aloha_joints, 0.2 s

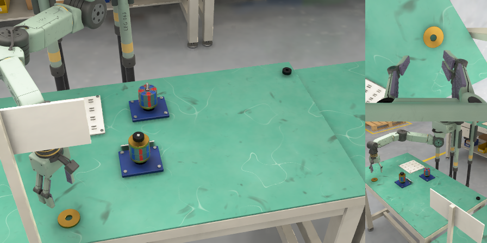R joints 43 100 -93 61 -79 93 -26, 859 -137 79, -1 0 -100, 70 -71 -1, 76. Torso joints 619. Base. Camera 1780 -7 1088, -73 16 -67, 22 98 0
[0.748, 1.754, -1.619, 1.062, -1.382, 1.630, -0.462, 0.64, 0.619, 0.000, 0.000, 0.000]

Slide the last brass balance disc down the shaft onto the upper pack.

[0.627, 1.717, -1.647, 0.887, -1.411, 1.608, -0.519, 0.64, 0.619, 0.000, 0.000, 0.000]
